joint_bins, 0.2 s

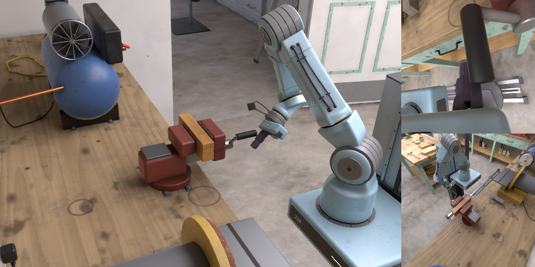R joints 56 37 -43 140 -78 -94 -124, 200 -292 109, 77 19 -61, -1 -95 -32, 0. Torso joints 570. Base. Camera 855 759 888, -34 -78 -52, -92 40 1

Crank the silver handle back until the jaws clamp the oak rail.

128 120 126 102 122 117 164 0 128 128 128 128
